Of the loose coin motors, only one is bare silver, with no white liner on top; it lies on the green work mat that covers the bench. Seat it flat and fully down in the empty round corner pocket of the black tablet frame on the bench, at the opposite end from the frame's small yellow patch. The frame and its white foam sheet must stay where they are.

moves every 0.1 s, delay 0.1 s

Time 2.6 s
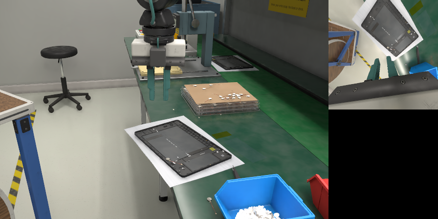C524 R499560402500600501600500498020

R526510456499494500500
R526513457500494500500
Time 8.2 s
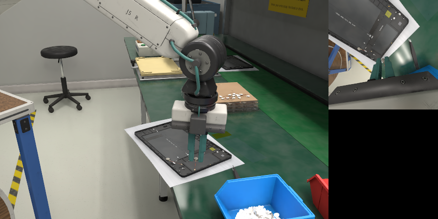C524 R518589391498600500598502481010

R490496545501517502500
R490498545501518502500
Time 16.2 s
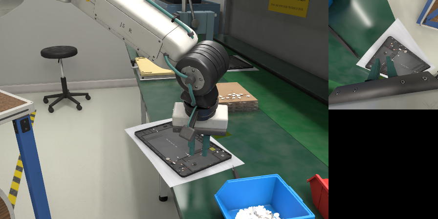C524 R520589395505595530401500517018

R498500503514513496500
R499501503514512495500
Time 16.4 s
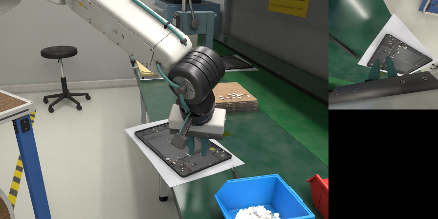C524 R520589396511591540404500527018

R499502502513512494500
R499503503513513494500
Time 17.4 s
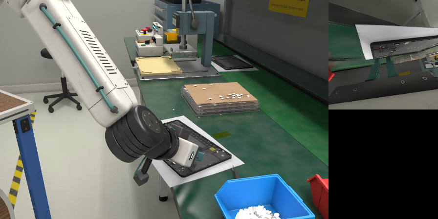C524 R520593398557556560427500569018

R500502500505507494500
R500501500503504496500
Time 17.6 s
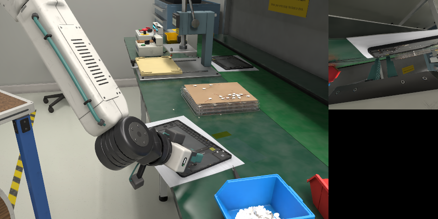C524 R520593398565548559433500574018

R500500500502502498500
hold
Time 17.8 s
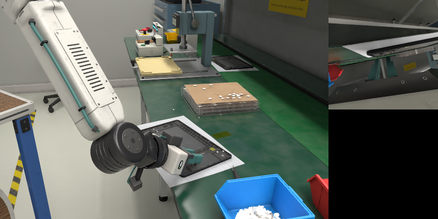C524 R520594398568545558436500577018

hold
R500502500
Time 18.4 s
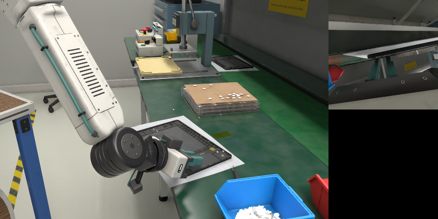C524 R520595398569544558436500577018

hold
hold
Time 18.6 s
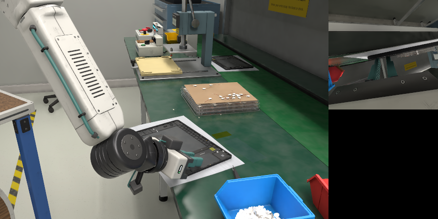C524 R520596398569544558436500577018

hold
R500500500500500500491
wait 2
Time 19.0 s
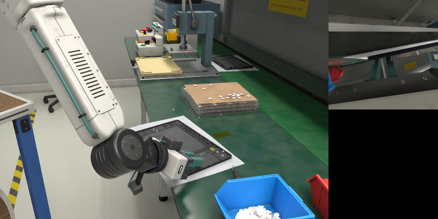C524 R520596398569544558436500577018

hold
R499499500500500500497
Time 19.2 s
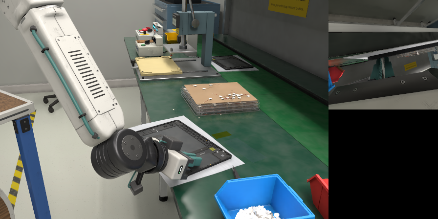C524 R520596398569544558436500577009

hold
R500500500
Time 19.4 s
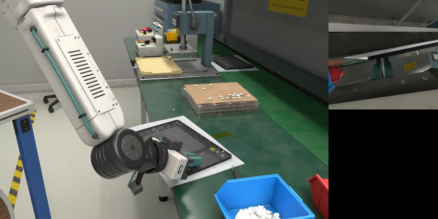C524 R520596398569544558436500577008

hold
R500500500
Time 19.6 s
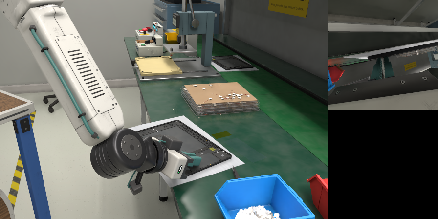C524 R520596398569544558436500577008

R500498500
R500495500
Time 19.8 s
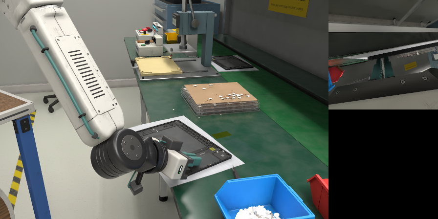C524 R520596398569544558436500577008

R499489504500502500500
R497481511500504500500
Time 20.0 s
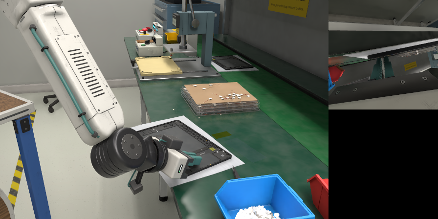C524 R520595398569544558436500577008

R494479521499506500500
R491482533500507500500
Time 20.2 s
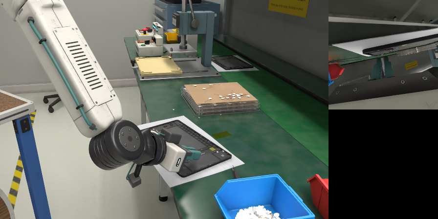C524 R519591400571544555438500579008

R491488536500506500500
R492494529500504500500
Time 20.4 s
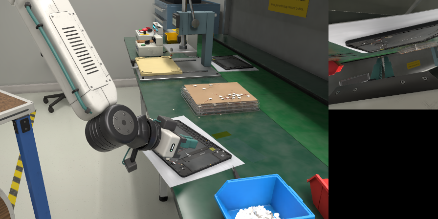C524 R517587407574544551443500582008

R495498518500502500500
R498499508
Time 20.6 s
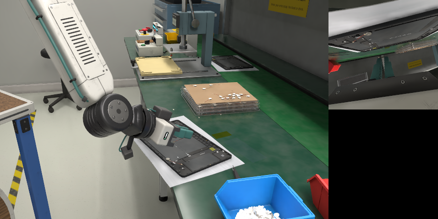C524 R515586413575544549446500584008

hold
hold
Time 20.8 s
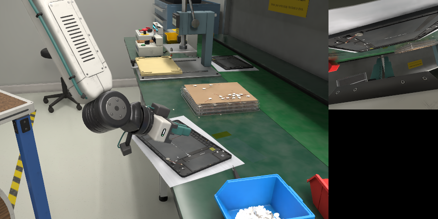C524 R515586415576544548446500584008

R500500500489494493500
R500500500477487486500
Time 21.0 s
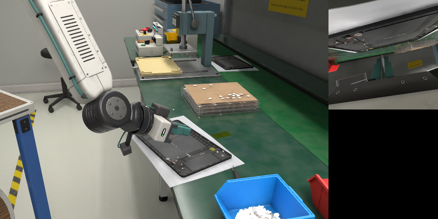C524 R515586416576544548446500584008

R500500500468481480500
R500500500461478477500
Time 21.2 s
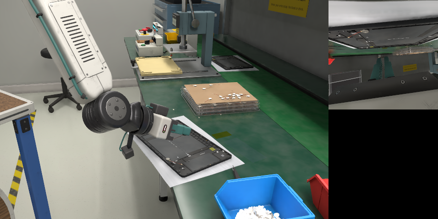C524 R515586416576544548440520577008

R500500500459477475500
R500499500459476475500
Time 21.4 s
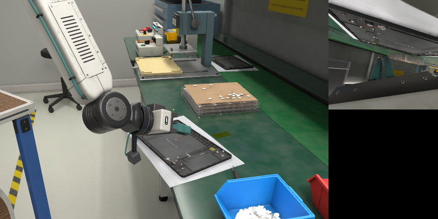C524 R515586416576544548435551557008

R500500499458476475500
R500500500458476475500
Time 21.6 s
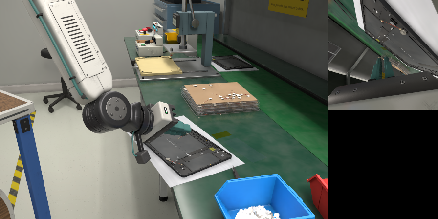C524 R515586416576544548440576525008

R499500500459476475500
R499500500459476475500
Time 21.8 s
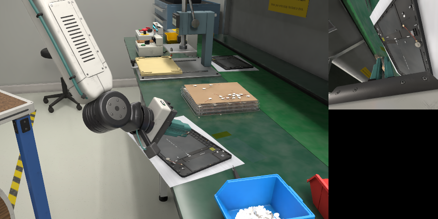C524 R515586416576544548455589489008

R500500500458476475500
R500500500458476474500
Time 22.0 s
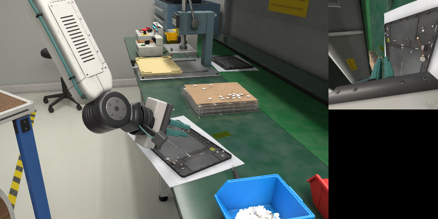C524 R515586415576544548478587456008

R500499500459476474500
R500500500460477476500
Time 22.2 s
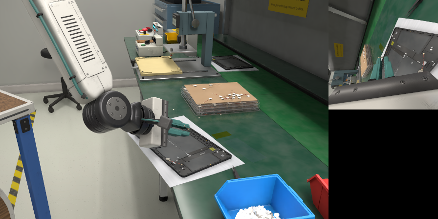C524 R515586415576544548505570429008

R500500500464480478500
R500500500470483482500
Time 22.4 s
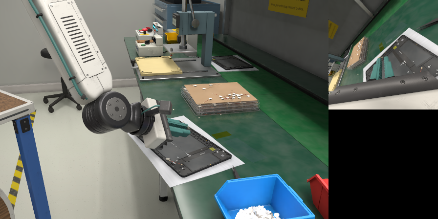C524 R515586415576544549530543415008

R500500500477487486500
R500500500484491490500
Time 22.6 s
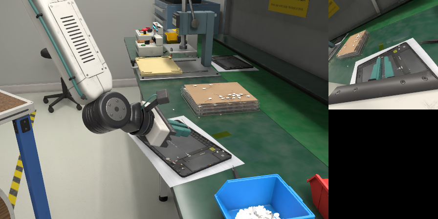C524 R515586415576544548546518413008

R500508500492495495500
R500515500
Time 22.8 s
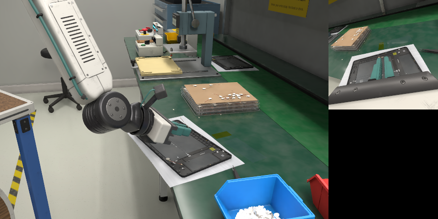C524 R515586415576544548553503415008

R500518501
R500517501
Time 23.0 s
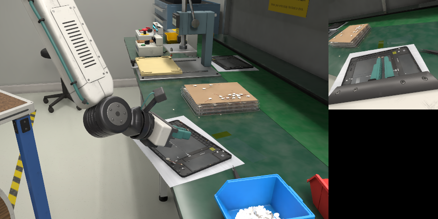C524 R515589415576544549554500416008

R501514500
R501508500
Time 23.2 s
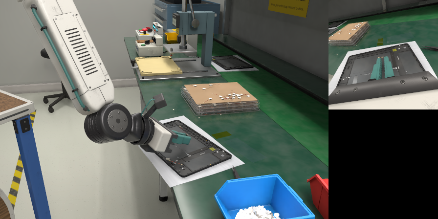C524 R515593416575544549554500416008

R500505500
R500503500
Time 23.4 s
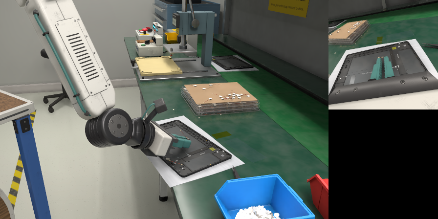C524 R515595416576544549554501416008

hold
hold
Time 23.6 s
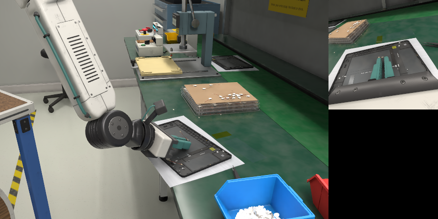C524 R515596416576544549554501416008

hold
R499500500499500500512
hold
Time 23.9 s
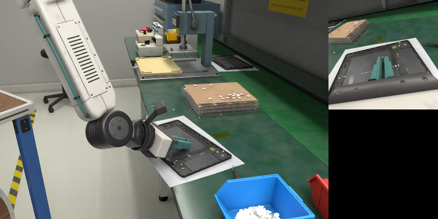C524 R515596416576544549554500416008

hold
hold
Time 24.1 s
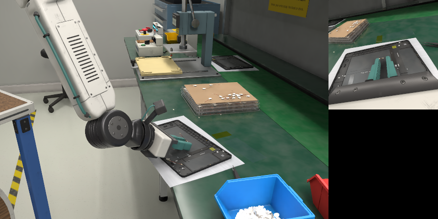C524 R515596416576544548554500416020

hold
hold
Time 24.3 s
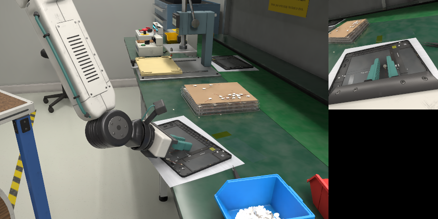C524 R515596416576544548554500416020

hold
hold
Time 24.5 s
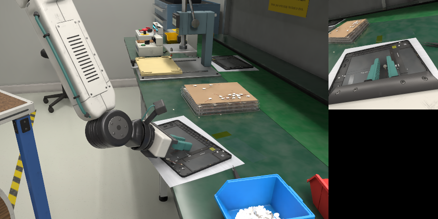C524 R515596416576544548554500416020

hold
R500498500497500505500
